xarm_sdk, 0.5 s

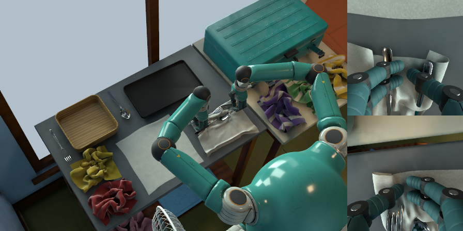R 534 -143 798, -2 1 -100, -100 2 2, 3, tips 0 -10 145, 12 10 146, -12 10 147. L 539 62 797, -2 0 -100, 100 -2 -2, 3, tips 0 11 145, 12 -10 147, -12 -10 147. Base. Camera -211 707 2466, 43 -29 -85, -53 -85 2
right.set_servo_cartesian([534.1, -143.4, 797.6, 179.1, 0.6, -91.1])
right.set_gripper_position(21)
right.move_thumb(0.0, -10.3, 145.4)
right.move_index(11.5, 10.1, 146.3)
right.move_middle(-11.5, 9.7, 146.6)
left.set_servo_cartesian([538.9, 62.2, 796.9, -178.8, -0.1, 89.1])
left.set_gripper_position(22)
left.move_thumb(0.0, 10.6, 145.1)
left.move_index(11.5, -9.6, 146.5)
left.move_middle(-11.5, -9.9, 146.6)
base.move(0.0, 0.0, 0.0)

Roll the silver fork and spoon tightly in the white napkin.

right.set_servo_cartesian([534.4, -155.3, 795.4, 178.8, 0.5, -91.2])
right.set_gripper_position(38)
right.move_thumb(0.0, -13.5, 146.5)
right.move_index(11.5, 10.4, 146.4)
right.move_middle(-11.5, 9.6, 146.6)
left.set_servo_cartesian([539.0, 62.4, 795.0, -178.7, -0.1, 89.1])
left.set_gripper_position(32)
left.move_thumb(0.0, 10.9, 146.1)
left.move_index(11.5, -10.5, 146.5)
left.move_middle(-11.5, -10.3, 146.8)
base.move(0.1, 0.0, 0.0)
